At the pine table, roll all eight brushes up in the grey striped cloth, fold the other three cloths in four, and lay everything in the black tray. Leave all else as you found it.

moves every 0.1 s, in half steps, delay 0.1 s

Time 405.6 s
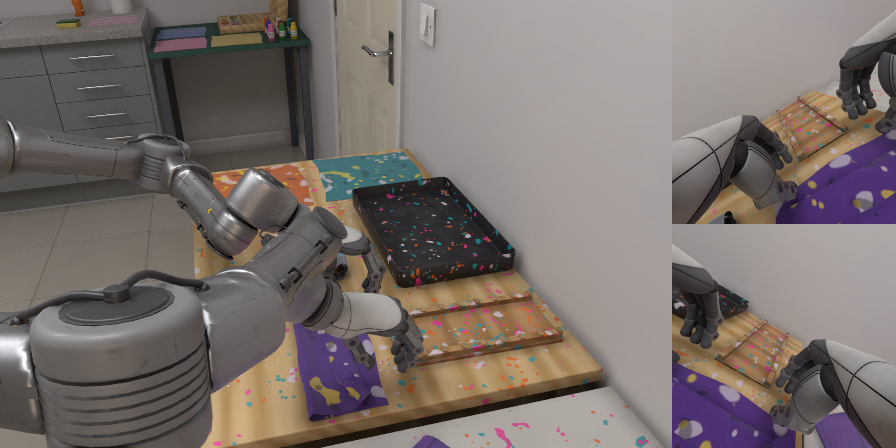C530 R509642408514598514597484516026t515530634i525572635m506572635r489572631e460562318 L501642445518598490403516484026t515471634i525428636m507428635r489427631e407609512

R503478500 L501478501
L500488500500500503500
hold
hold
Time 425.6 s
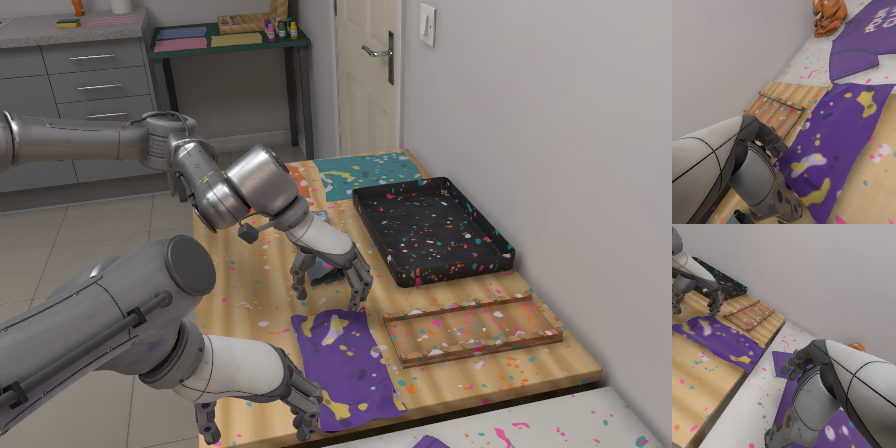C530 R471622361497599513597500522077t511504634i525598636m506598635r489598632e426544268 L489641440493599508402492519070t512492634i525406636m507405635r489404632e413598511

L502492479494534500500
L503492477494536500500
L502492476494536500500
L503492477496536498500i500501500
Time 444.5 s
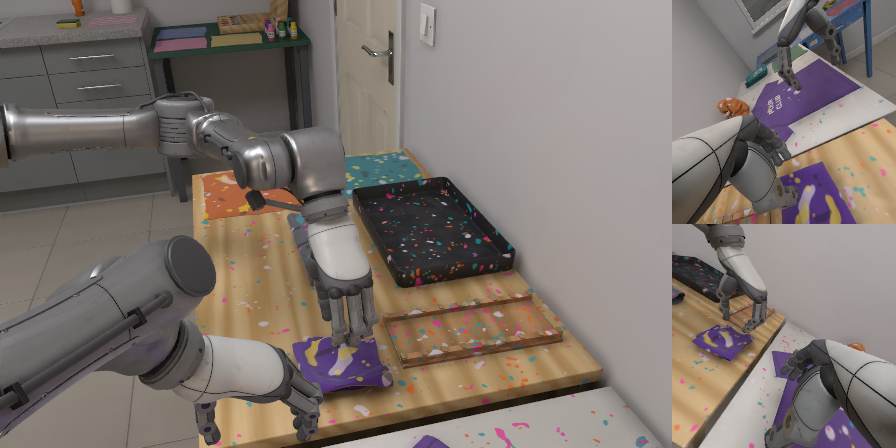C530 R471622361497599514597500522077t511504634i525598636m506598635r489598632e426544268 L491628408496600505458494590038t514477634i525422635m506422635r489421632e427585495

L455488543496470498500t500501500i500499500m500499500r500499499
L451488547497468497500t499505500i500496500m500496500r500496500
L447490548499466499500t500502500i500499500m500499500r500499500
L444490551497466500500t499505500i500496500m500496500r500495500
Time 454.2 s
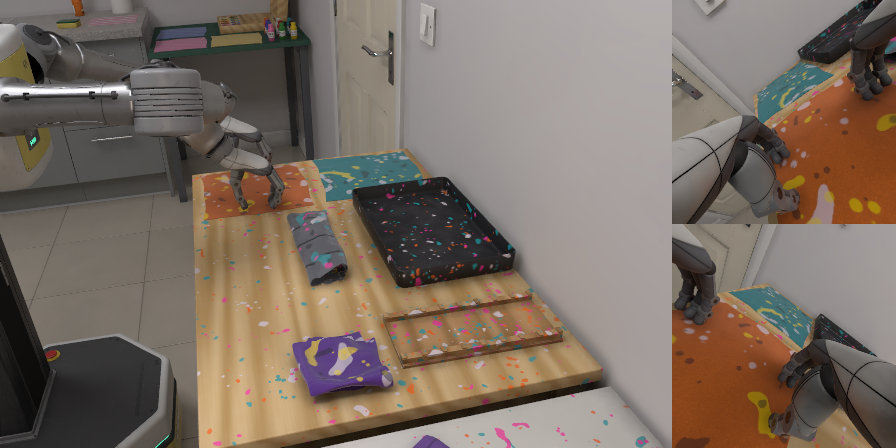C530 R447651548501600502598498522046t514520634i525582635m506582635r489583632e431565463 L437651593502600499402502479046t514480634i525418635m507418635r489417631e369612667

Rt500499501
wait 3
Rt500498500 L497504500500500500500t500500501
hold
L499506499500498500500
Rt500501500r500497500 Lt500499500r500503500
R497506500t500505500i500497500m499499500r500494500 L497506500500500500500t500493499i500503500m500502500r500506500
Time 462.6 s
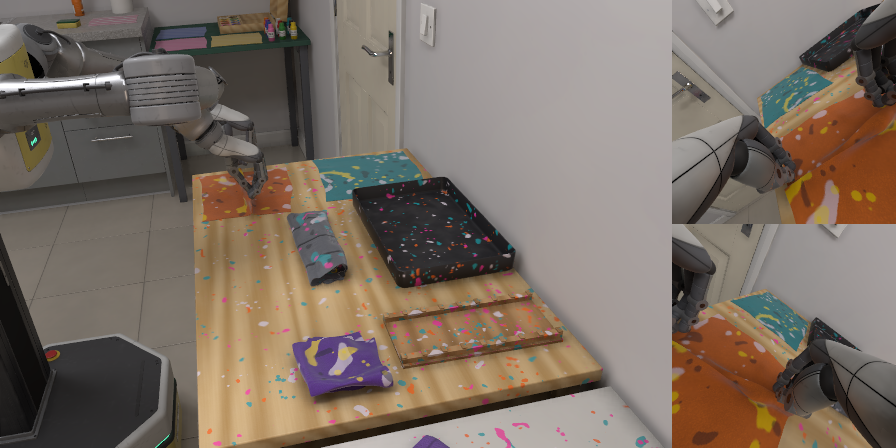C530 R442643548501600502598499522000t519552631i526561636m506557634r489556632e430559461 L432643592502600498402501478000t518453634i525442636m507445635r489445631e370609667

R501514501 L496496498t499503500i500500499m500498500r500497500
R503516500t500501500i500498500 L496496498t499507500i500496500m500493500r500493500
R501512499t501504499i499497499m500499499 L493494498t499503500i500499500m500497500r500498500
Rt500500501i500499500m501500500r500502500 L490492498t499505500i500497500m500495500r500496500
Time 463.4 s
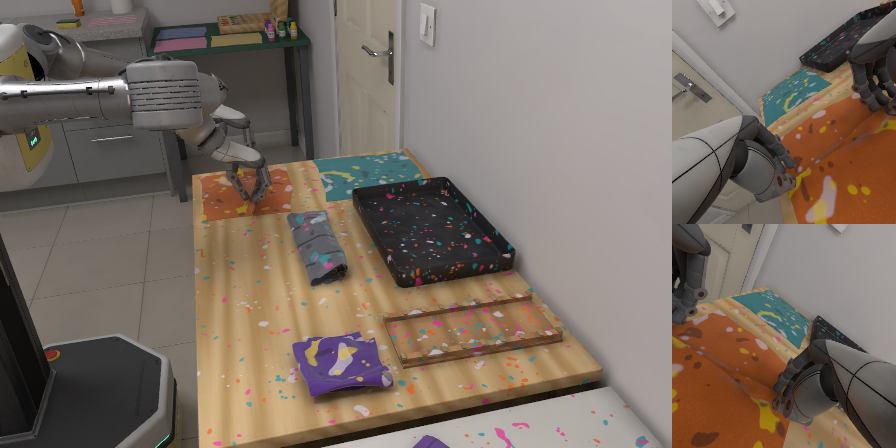C530 R443646548501600502598499522008t517539634i525563635m506563635r489562631e431561462 L430641592502600498402501478009t516462634i525437635m507437635r489436631e370609668

Rt499497500i500502500m500503500r500503500 L486492497t500502500i500498500m500498500r500498500
R497496500t499495500i500505500m500505500r500506500 L486492497t499505500i500495500m500495500r500495500
R497492500t500497501i500502500m500502500r500503500 L486492497t500502500i500498500m500498500r500498500
R499486499t499495500i500505500m500505500r500506500 L486492497t499504500i500496500m500495500r500495500
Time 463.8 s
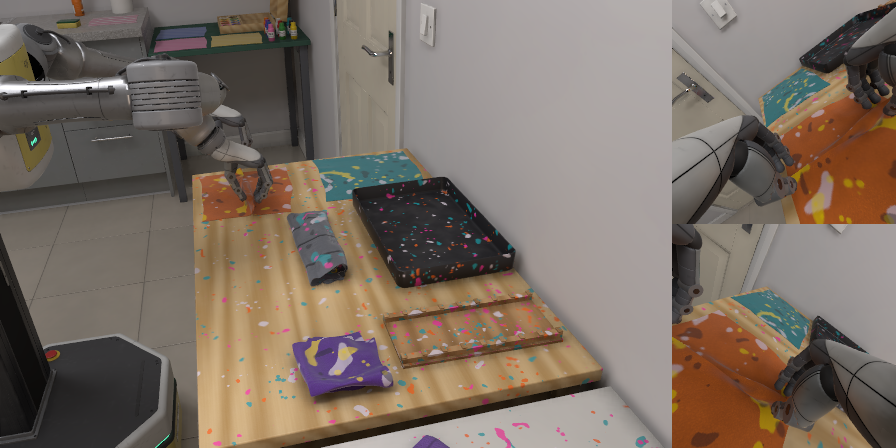C530 R443646548501600502598499522017t516534634i525567635m507568635r489568631e431561462 L427640591502600498402501478017t516466634i525433635m507433635r489432631e370609668

R499478499t500497500i500502500m500503500r500502500 L486494497t500502500i500498500m500498500r500498500
R496470498t499495500i500505500m500505500r500505500 L486496497t499505500i500495500m500495500r500495500
R493468498t500498500i500502500m500502500r500501500 L486496497t499507500i500493500m500493500r500493500
R493472498t499496500i500505500m500504500r500504500 L483498497t499507500i500493500m500493500r500493500
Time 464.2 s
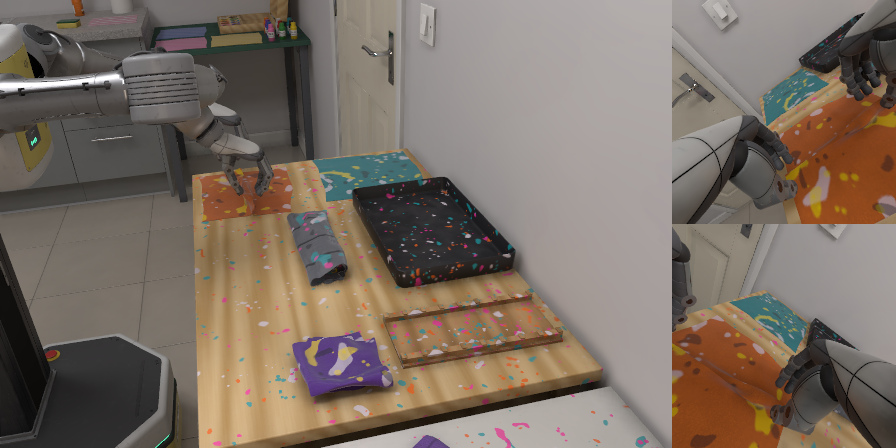C530 R443641548501600502598498522027t515529634i525572635m507572635r489573631e430559461 L425639591502600498402501478025t515470634i525429635m507429635r489428631e370609668

R490480498t499495500i500505500m500505500r500505500 L482498495t499505500r500495500
R483490497 L482498495
R472498494 L480498494e496518493
R459502492 L479500492501502499500e485562476
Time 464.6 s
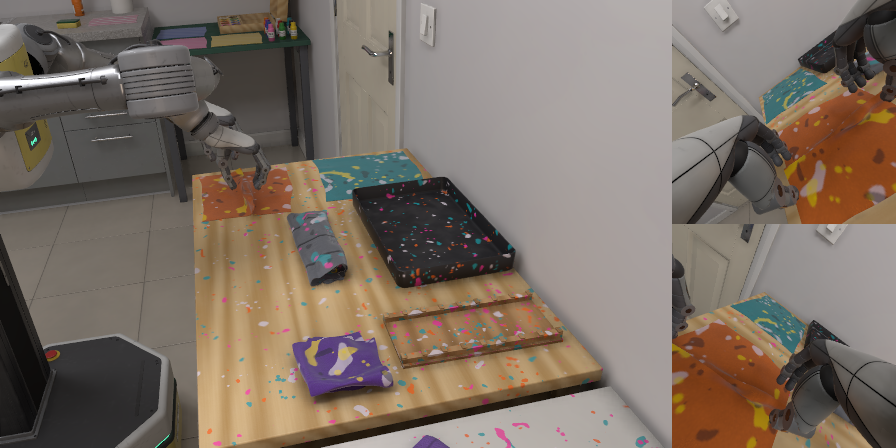C530 R440638547501600502598498522037t514524634i525577635m507577635r489578631e430556461 L421639590502600498402502478037t514476634i525423635m507423635r489422631e369610668

R449502490 L479500492e474598456
R446502490 L480500494e469612438
R451502492 L484500498500498500500e470596440
R463502494 L489502500e482556461
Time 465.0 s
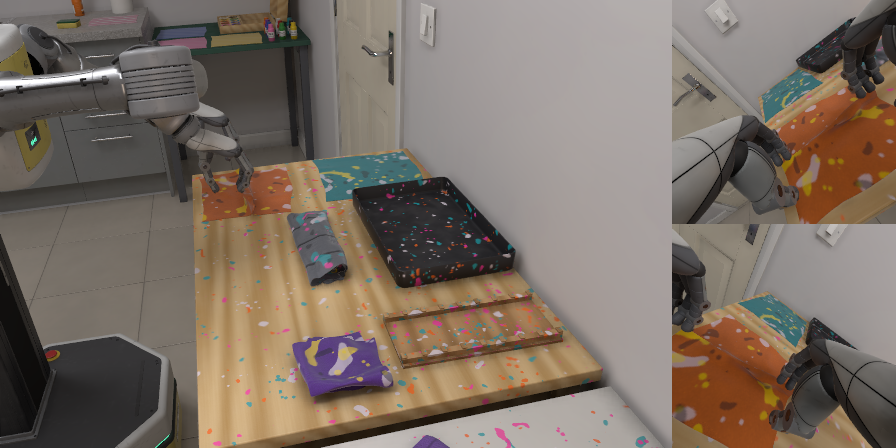C530 R430639545501600502598498521037t514524634i525577635m507578635r489578631e430556461 L417639589502600498402502479037t514476634i525423635m507423635r489422631e365627660

R476500495 Le493520484
R487500498
hold
hold
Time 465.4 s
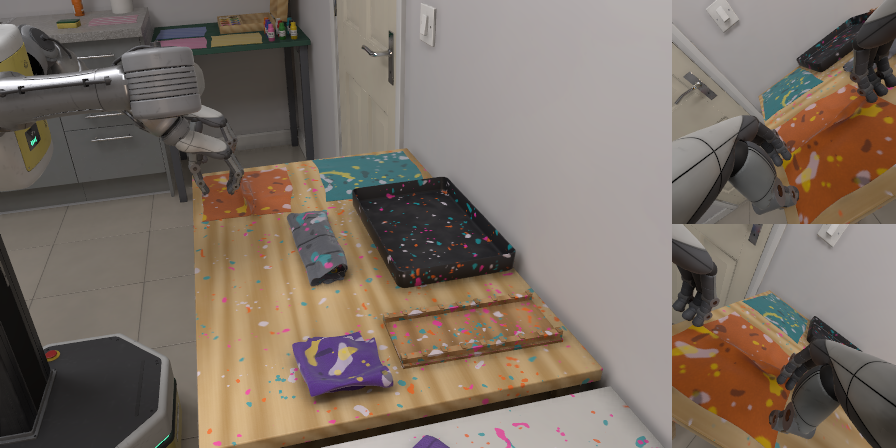C530 R426639544501600502598498522037t514524634i525577635m507578635r489578631e430557463 L417639589502600498402502478037t514476634i525423635m507423635r489422631e362634655

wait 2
R496504498 L494504497
R493510498 L490512496e487516493
R489520497 L485520495e478530485
R486526497 L482524495e472536485
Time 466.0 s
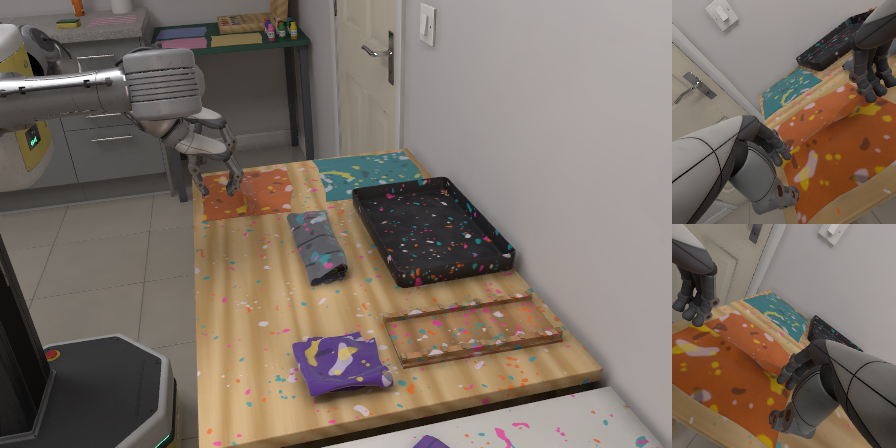C530 R426640544501600502598499522037t514524634i525577635m507578635r489578631e431558463 L416641589502600499402502478037t514476634i525423635m507423635r489422631e361636654

R486528497 L482526495e473528490
R489526497 L486524497
R493524498 L492522500
R496520498 L494522500501500501500
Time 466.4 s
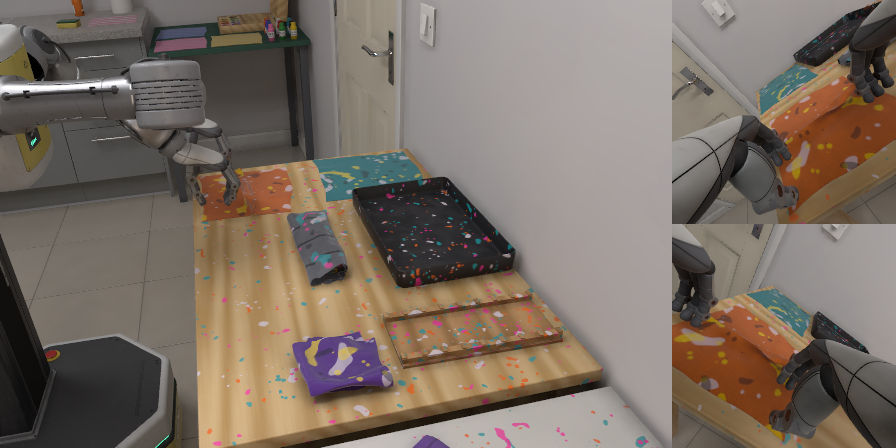C530 R423646544501600502598499522037t514524634i525577635m507578635r489578631e431562464 L413646588502600498402502478037t514476634i525423635m507423635r489422631e356641652

R497516500 L499516499
R499512499 L499512499
R499506499
hold
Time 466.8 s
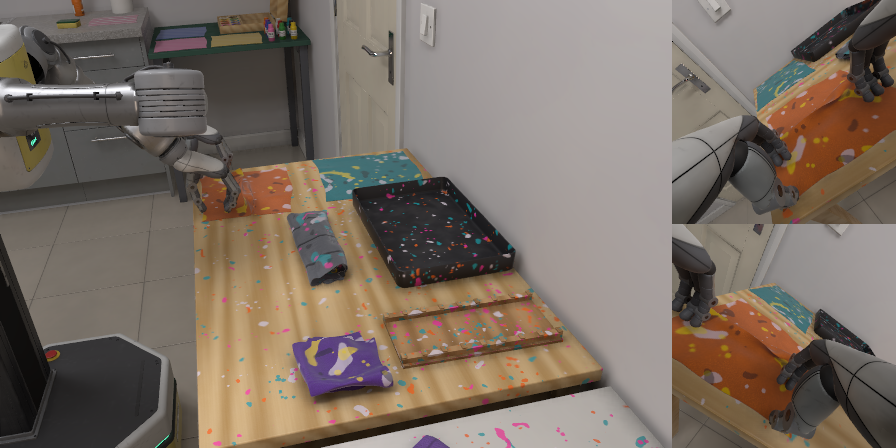C530 R423650544501600502598499522037t514524634i525577635m507578635r489578631e432566465 L412650588502600499402501478037t514476634i525423635m507423635r489422631e353643652

hold
R497500500 L500500500
R497502500
R499504499 L499502499
R500504500
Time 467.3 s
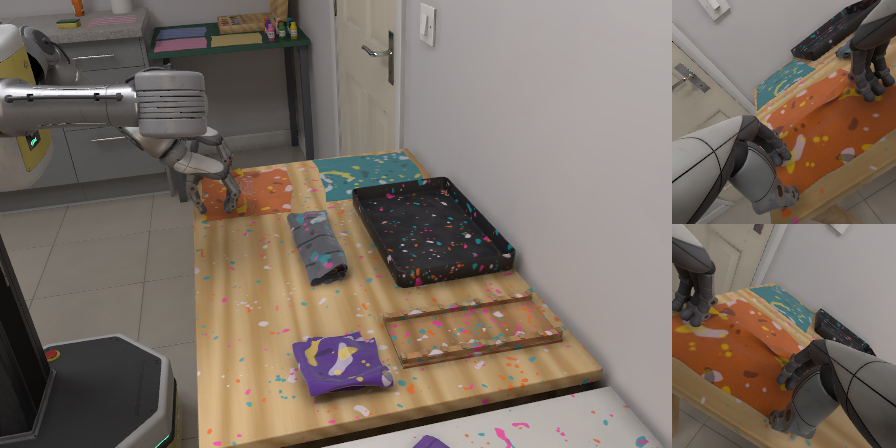C530 R423651544501600502598499522037t514524634i525577635m507578635r489578631e432566465 L413650588502600499402501478037t514476634i525423635m507423635r489422631e353643653

R500504500 L497502500
R497504500
R497506500 L499502499
L499502499
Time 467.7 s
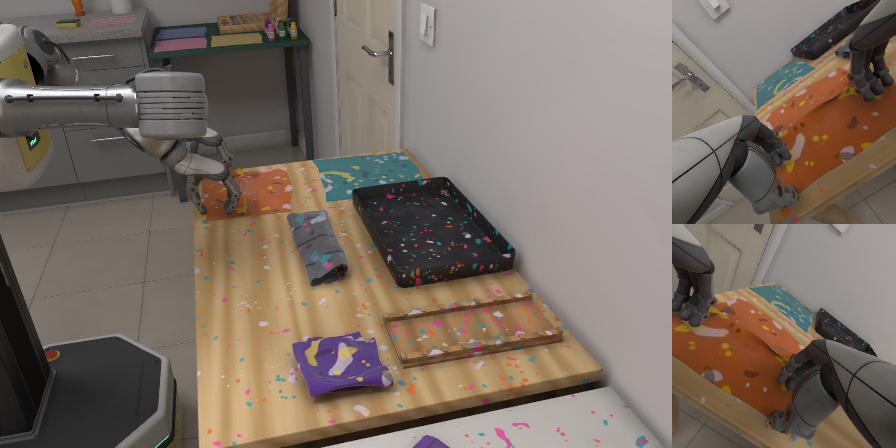C530 R423651544501600502598499522038t514524634i525577635m507578635r489578631e432566465 L412651588502600499402502478037t514476634i525423635m507423635r489422631e352643653

R499504499 L499504499
L500506500
R500504500t500501500i500499500r500497500 Lt500499500i500501500m500502500r500502500
Rt500506500i499497500m500499500r500494500 L500504500t500498500
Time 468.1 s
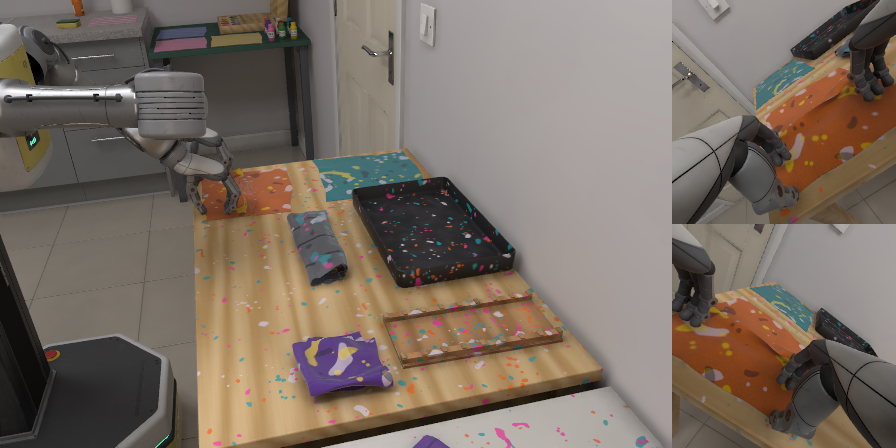C530 R423651544501600502598499522037t514524634i525577635m507578635r489578631e432566465 L412651588502600499402501478037t514476634i525423635m507423635r489422631e352643653

Rt501511498i499494499m500497499 Lt500495500i499502500m500501500r500503500
Rt501514497i499493498m500496499 Lt501491499i499503500m500501500r500505500
Rt501516496i499491498m500495499r500498500 Lt501486497i499506499m500502499
R501504499t500510498i500494499r500498500 L501502499t501484496i500508498m500504499r500504500
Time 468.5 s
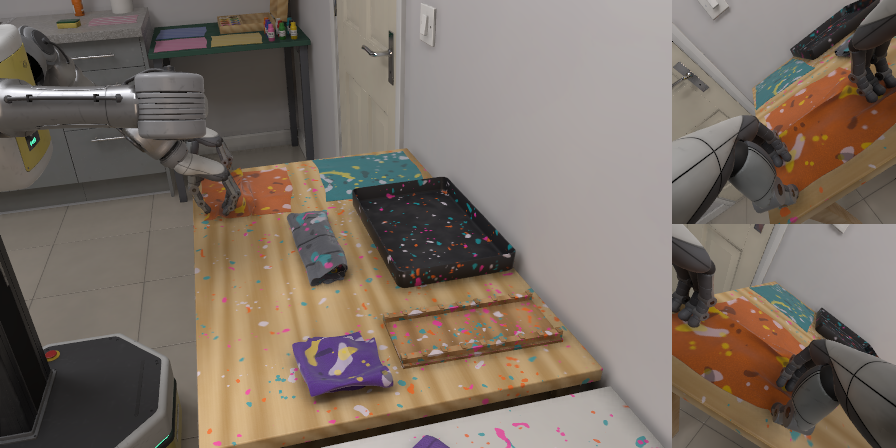C530 R423652544501600502598499522022t516535632i524571634m507574634r489572631e432567465 L412651588501600499402501478031t515472634i524426635m507424635r489426631e352643653

Rt499504500i500497500r500498500 L500502500t500491498i500506499r500503500
Rt498498501m500499501r500497500 Lt499498500i500502500
R497504500t498495502i500501501m500499501r500496500 L497502500t498512503i500494501m500498501r500496500
R497504500500500500500t498494502 Li501493502m500497502
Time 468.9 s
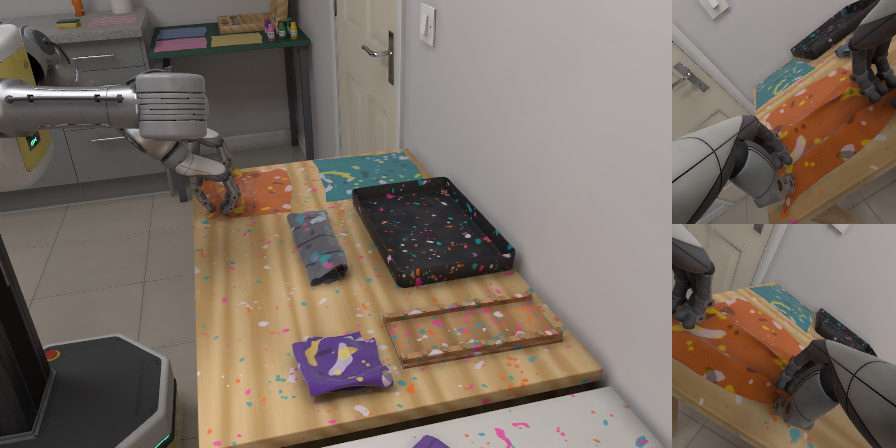C530 R424652544501600502598498522013t517540631i524567634m507571634r489569631e432567465 L413652588502600499402502478015t517461632i524432634m507428634r489430631e352643653

R499498499i501502501m500500501 L499498499t498511502i501492502
Rt499496501i501501501m500500501r500498500 Lt498510502m500497502
Rt499498501m500499501 Lt498509501i500496500m500497501
Ri500499500 Lt499508501i500497500
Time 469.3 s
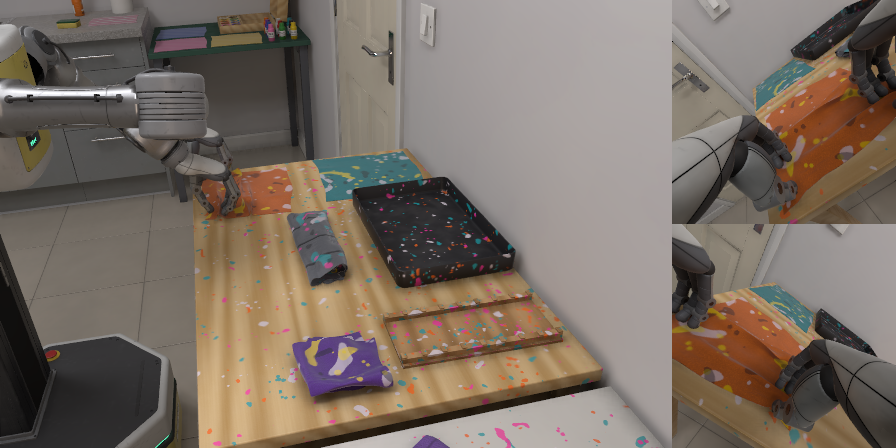C530 R424651544501600502598498522016t516537633i525568635m507570635r489566631e432567465 L413651588502600499402502478028t515470634i525425636m507427635r489425631e353643652

Rt499500500m500499500r500499500
Rm500499500r500499500 Lt499506501i500501500
Rt499498500 Li500503499
Rr500499500 Lt499505501m499498500
Rt499497501i500501500 Li500502500
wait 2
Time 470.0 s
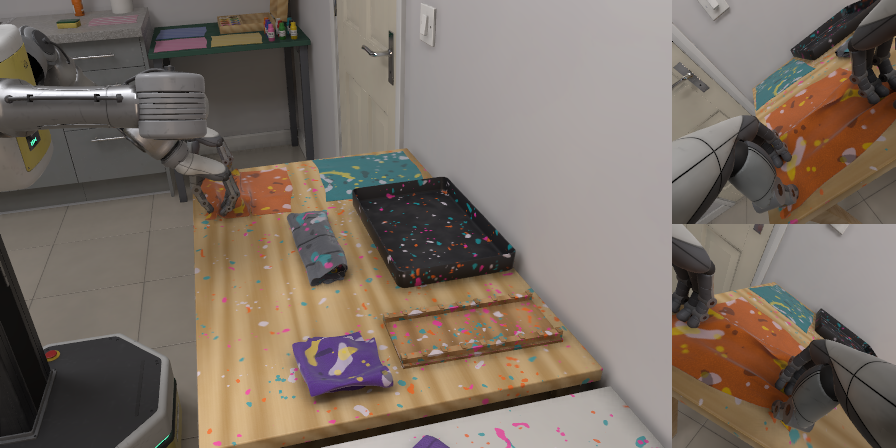C530 R424651544501600502598498522016t516536633i525568635m507569635r489564631e432567465 L413651588502600499402501478033t514474634i525426635m506424635r489425631e353643652

L499502501499500499500i500499500m501500500r500499500
R497504500t499497501r500501500 L499504501493500496500
Rt499496501i500501501m500501501r500504500 L497504503489500494500
Rr500506500 L496504501485500493500m500501500
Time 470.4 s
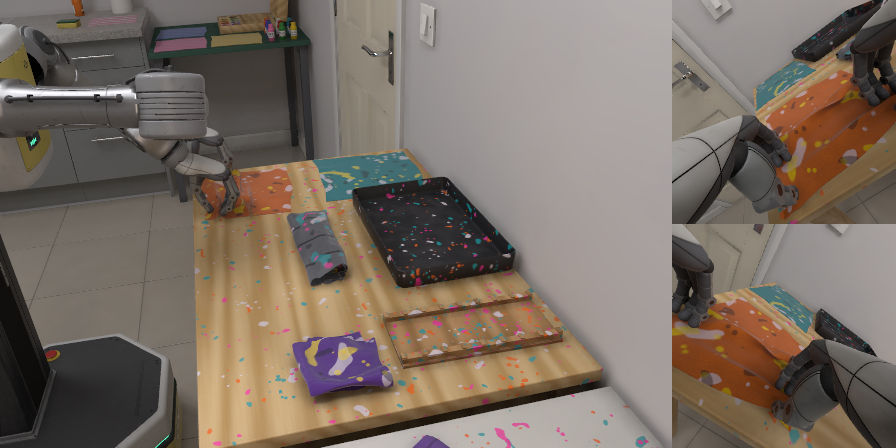C530 R424651544501600502598498522017t516536633i525568635m507569635r489564631e432567465 L413651588503600496402502478034t514475634i525425635m507424635r489424631e351643653

Rt499495501 L496504501485500493500
R499506499t499495501i500502500 Lt500502501
Rt499494501 L499506501497500497500
L500506500
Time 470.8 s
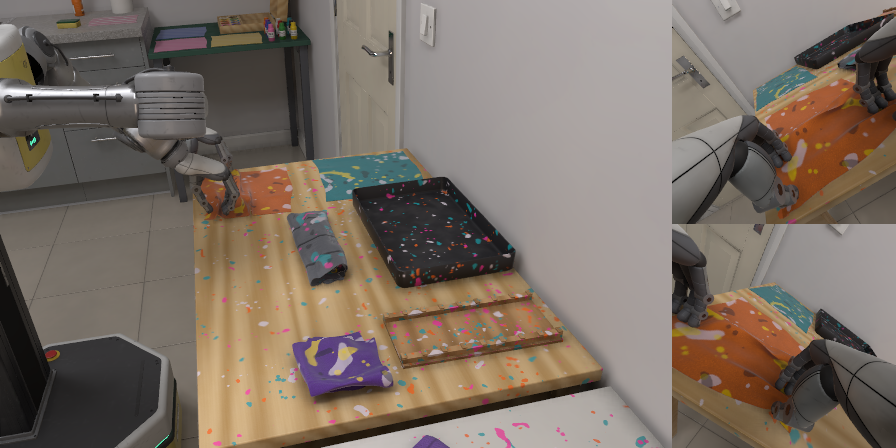C530 R424651544502600502598498522018t516535633i525569635m506569635r489570631e432567465 L413651588507599488402504478033t514475635i525425635m507425635r489424631e345644655

Rt499494501m500502500 L499506499499500499500t500502500
Rt499493502 L499504499
Rt499496501i500499500m500501500r500499500 Lt500499500i500502500m500501500r500502500
R499504499t499500500m500499500r500496500 L500504500t500498500i500501500
Rt500505499i500496499m500497500r500495500 Lt501493499i500503500m500502500r500505500
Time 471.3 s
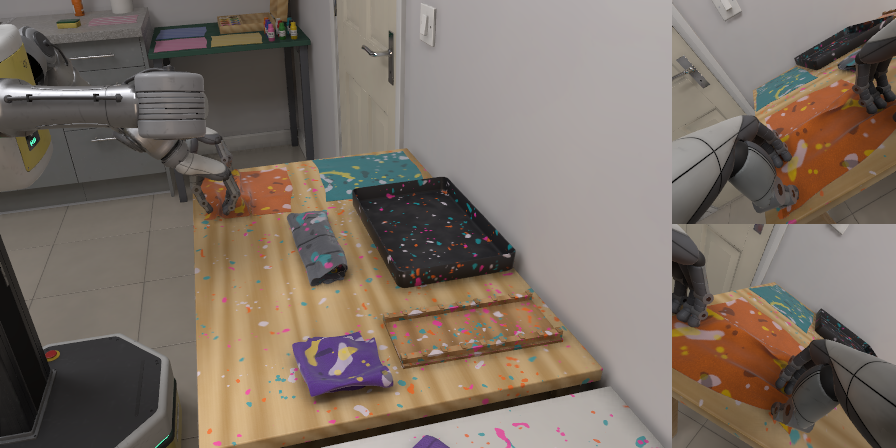C530 R424651544501600502598498522020t516534634i525570635m506570635r489570631e432566465 L413651588507599487402504478033t514475634i525425635m507425635r489424631e345645656

Rt500510497i499494498m500496499 Lt501488498i499505499m500503499r500506500
Rt501512497i499494498 Lt500497500i500501500m500502500r500501500
R499504499t500510497i499495499m500497499r500498500 L500502500t500499500i500501500r500501500
R499504499t499505499 L500502500t500496499i500503500m500502500r500503500
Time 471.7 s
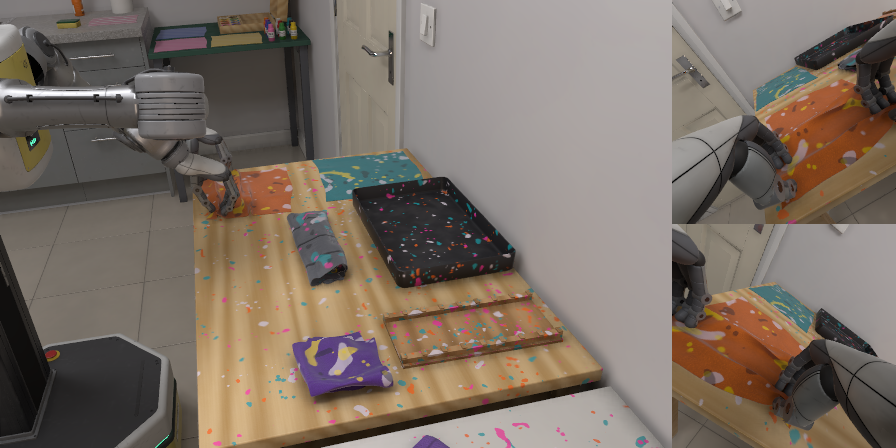C530 R424652544501600502598498522007t517542631i524564634m506566634r489565631e432567465 L413651588507599487402504478022t516467633i524429635m507428635r489430631e344645656

Rt499501500i500498500r500498500 Lt500493498i500505499m500503499r500505500
Rt499499501i500499500m500499501 Lt500496499
R497506497t498497501i501500500r500498500 L499504499t499500500i500501500m500501500r500503500
Rt498495502i501501501m500500501 Lt499503501i500499501
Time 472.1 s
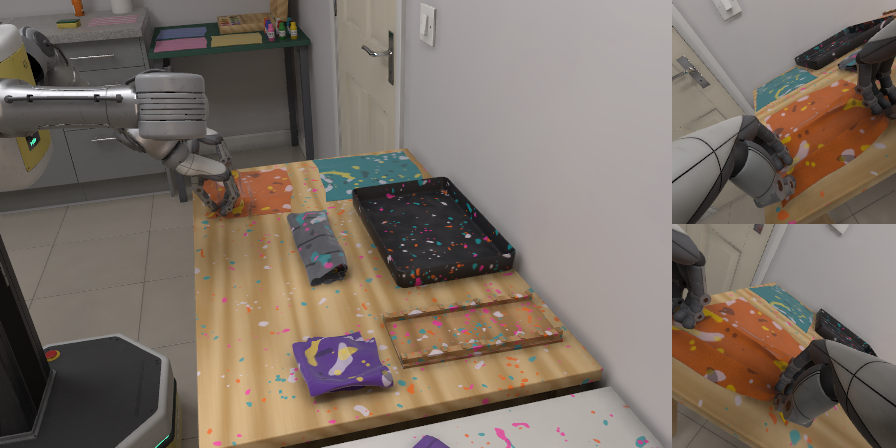C530 R424652544502600502598498522002t518545631i524562634m506565634r489563631e432567465 L413651588507599487402505478014t517462632i525433634m507431634r489433632e344645656

Rt498495502i501502501 Lt499504501i500498501
Rt499495502 L499504499t499504501
R497506500t499495501i500503501m500502501r500501500 L501504499t499504501r500499500
Rt499493502r500504500 Lt499504502r500496500
R499506499t499493503i501503502m500502502 Lt499503501i500501500m500498501r500498500
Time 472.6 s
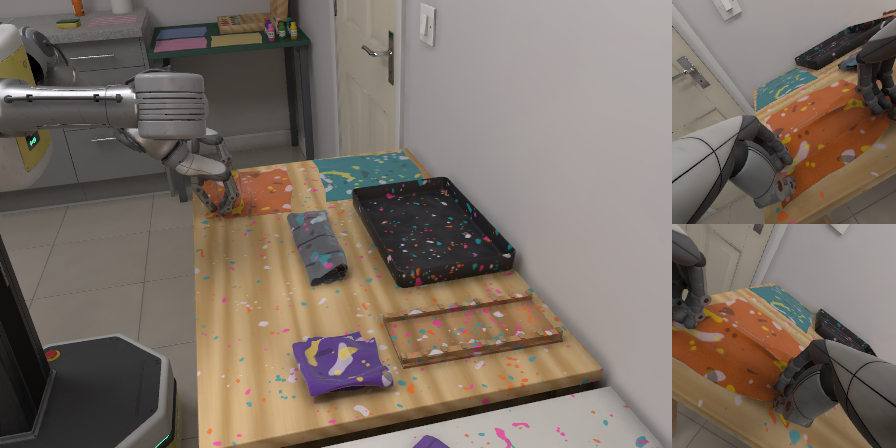C530 R424652544502600502598498522006t517542632i524563634m506564634r489562631e432567465 L413651588508599487402505478017t516464633i525431635m506431634r489435632e344645656

Rt499494502i501504501m500503501r500502500 L500504500t500498500i500504499m500499501r500502500
Rt499500500i500501500m500500501r500497500 Lt500493498i499507498m500502500
R499506499t500503499i500498499m500499500r500495500 Lt500492498
Rt500504499i500497499m500498500 Lt500490497i499506498m500503499r500502500
